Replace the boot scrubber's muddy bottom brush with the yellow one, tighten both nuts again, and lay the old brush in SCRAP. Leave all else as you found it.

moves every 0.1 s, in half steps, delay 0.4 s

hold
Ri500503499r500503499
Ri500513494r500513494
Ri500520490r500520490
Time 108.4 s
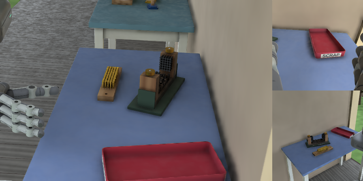C527 R447641497600507496496498400152t500408676i530590678m500590678r470590678e371544466

Ri500527483r500527483
Ri500521485r500521485
Ri500514489r500514489
Ri500507494r500507494
hold
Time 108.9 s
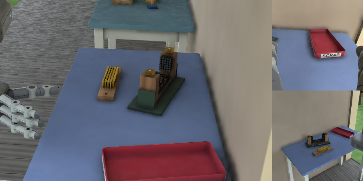C527 R447641497600507496496498400152t500408676i530606671m500590678r470606671e371544466

Rt500501500m500499500
Rt500509500m500491500
Rt500512500m500488500e514500498
Rt500511499m500489499
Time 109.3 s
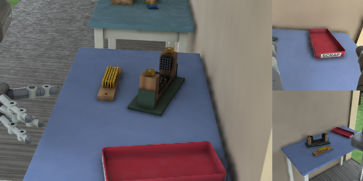C527 R447641497600507496496498400152t500407676i530624657m500590678r470624657e371544466

Rt500509499m500490499
Rt500507500m500489500
Rt500507500m500488500
Rt500507500m500488500
Rt500507500m500488500
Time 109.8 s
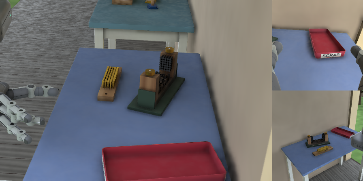C527 R447641497600507496496498400136t500419676i530625657m500578678r470625657e372544466

Rt500508500m500488500
Rt500508499m500488500
Rt500509500m500488500
Rt500509500m500488500
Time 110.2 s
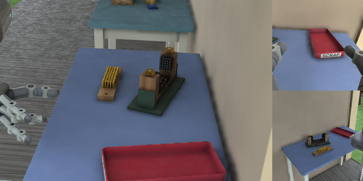C527 R447641497600507496496498400113t500427676i530625657m500564678r470625657e372544466

Rt500510500m500488500
Rt500510500m500488500
Rt500510500m500489500
Rt500510500m500495500
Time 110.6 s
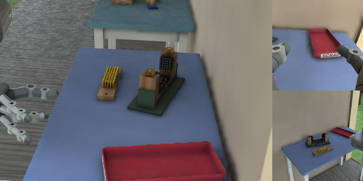C527 R447641497600507496496498400090t500436676i530625657m500549678r470625657e372544466

Rt500511500m500496500
Rt500512500
Rt500512500
Rt500504500m500499500
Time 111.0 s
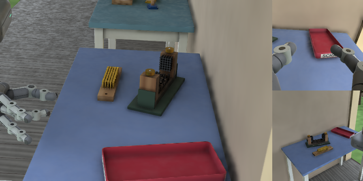C527 R447641497600507496496498400065t500447676i530625657m500535678r470625657e372544466

Rt500507498i500497502m500488497r500497502
Rt500504500i500501500m500499500r500501500
Rt500508499i500499501m500491498r500499501
R501500502t500503500i500502499m500506501r500502499
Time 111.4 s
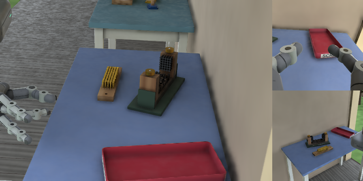C527 R447641497600507496496498400049t500459676i530625657m500531678r470625657e372544466

R501500504500498500500m500505501
R503500505502496501500
R506500507504494501500
R507498511506494500500
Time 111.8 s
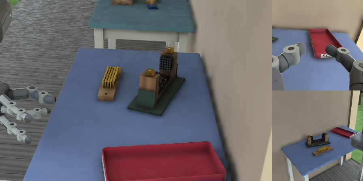C527 R447641497600507496496498400037t500465676i530624657m500526677r470624657e372544466

R505498511507494502500
R508500514509490502500
R511500518511488501500
R509500518511488503500
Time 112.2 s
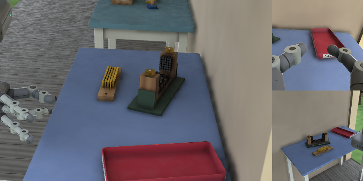C527 R447641498600507499499500400040t500467675i530625657m500530678r470625657e374543466

R509500520511488503500e519486503
R510500524512486505500e520488505
R511500526514484507500e529484507
R511500526514484507500
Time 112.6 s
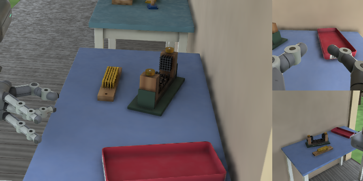C527 R449641501599508506506507400040t500467675i530625657m500530678r470625657e379541467

R511500528515482509500
R510500530517482510500e538482511
R509502533518480512500e534482512
R507502533518480514500e539482515
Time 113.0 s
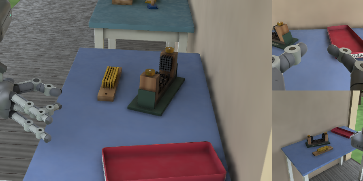C527 R451641506598511518516517403040t500467675i530625657m500530678r470625657e384539468

R507504533517480516500e544480517
R507504533517480516500e544478517
R505504534517478518500e545478521
R505504534516478521500e545476523
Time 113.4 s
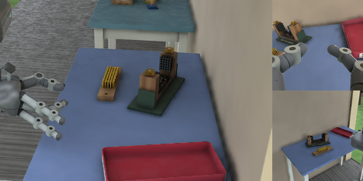C527 R453642514593515533527531409040t500467675i530625657m500530678r470625657e392535470

R503504534514480523500e544474526
R501504535515480525500e547476529
R500506531513480527500e545476531
R500506531512480530500e544474534
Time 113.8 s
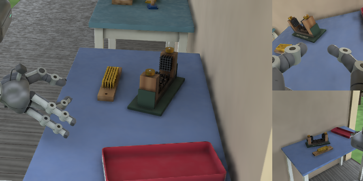C527 R454643521584521550536547419040t500467675i530625657m500530678r470625657e402531474

R499506529510480530500e545474536
R497508528508480531500e543474538
R496508524505482534500e542474543
R496506524503484534500e541472545
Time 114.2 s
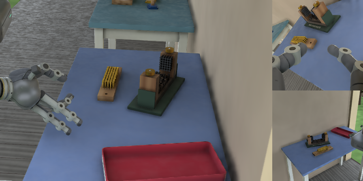C527 R454644529571529564537563431040t500467675i530625657m500530678r470625657e412526480

R497506521501486535500e539474546
R498506517499486535500e535474549
R498506515497488536500e534474551
R499506513493490535500e533474553
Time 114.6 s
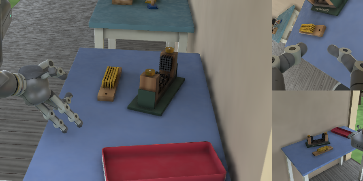C527 R453646536552540576529575441040t500467675i530625657m500530678r470625657e421520488

R503504510491490536500e529474554
R504502507488492534500e524474554
R505502505486494533500e522474554
R509502504483496531500
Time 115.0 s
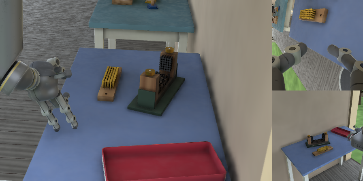C527 R452648540532551580513581443040t500467675i530625657m500530678r470625657e429515499

R511500503483498529500e517476558
R515498502480500528500e508476554
R518496497477502525500e508476554
R522494498477504523500e506476554
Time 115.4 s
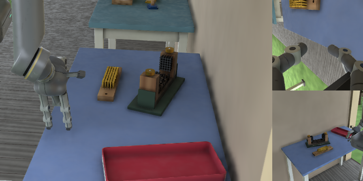C527 R452649541512564576495577436040t500467675i530625657m500530678r470625657e435509510

R525494500476506521500e504478555
R525492502476506519500e502478553
R532488502475506515500e497478552
R533488502474508511500e495480551
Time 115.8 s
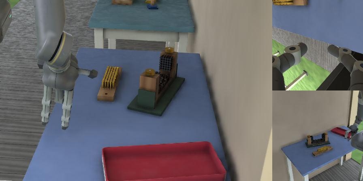C527 R455649541497575566480564426040t500467675i530625657m500530678r470625657e438504523

R536486503475510509500e492480550
R537484507477512506500e489482546
R539482508476512504500e489482544
R542480510478512502500e486482543
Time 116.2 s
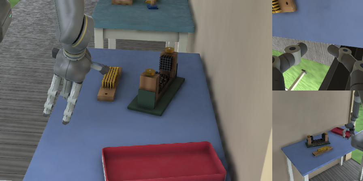C527 R461647541489585551468546417040t500467675i530625657m500530678r470625657e438499535

R544478511479512499500e485484539
R543476514481512497500e483484538
R542474518482514496500e481484536
R542474520484514494500e480486534
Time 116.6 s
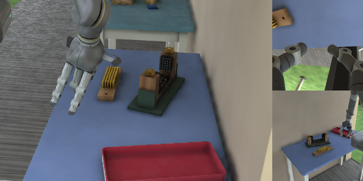C527 R469644542488593536459528413040t500467675i530625657m500530678r470625657e436495545

R542474520483514492500e479486530
R543472522485514491500e480486528
R542472524489512490500e480488526
R540472527491512490500e479488524
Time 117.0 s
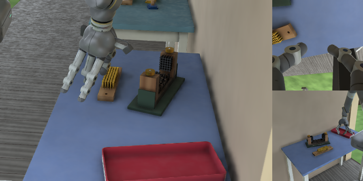C527 R479639544492597523450516415040t500467675i530625657m500530678r470625657e433491553

R536472526491512490500e479488522
R534472526493512489500e478488520
R534472528495512487500e479490516
R532472529495512489500e481490515
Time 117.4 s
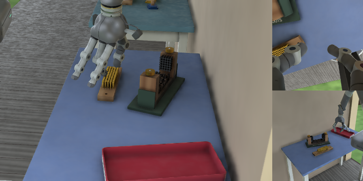C527 R489633549500599513442510419040t500467675i530625657m500530678r470625657e428488560

R528472528497510490500e481492513
R527474526497510490500e482492511
R524476527497510490500
R522478527499508490500
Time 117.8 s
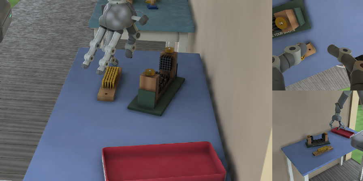C527 R497627555509599507436511424040t500467675i530625657m500530678r470625657e424486564

R521478524499506490500
R518480520500506492500
R515482519500506494500
R513484519500506494500
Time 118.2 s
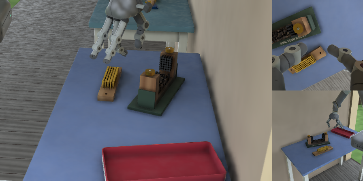C527 R503621561517599503431514429040t500467675i530625657m500530678r470625657e420484567

R510486516500504494500
R507488513501502496500
R507490511501502496500
R506494509
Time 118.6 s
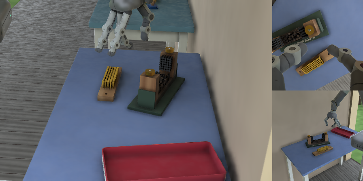C527 R507616566523597502428519433040t500467675i530625657m500530678r470625657e417483569

R503496505499502498500
hold
hold
hold
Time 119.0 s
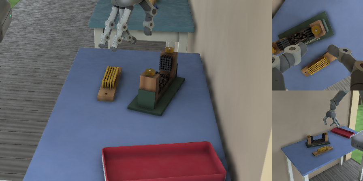C527 R509613569527596502427522435040t500467675i530625657m500530678r470625657e416483570

R506498500501500502500
R515502500502502506500
R523532500500504515500
R532564502500504523500e587546516
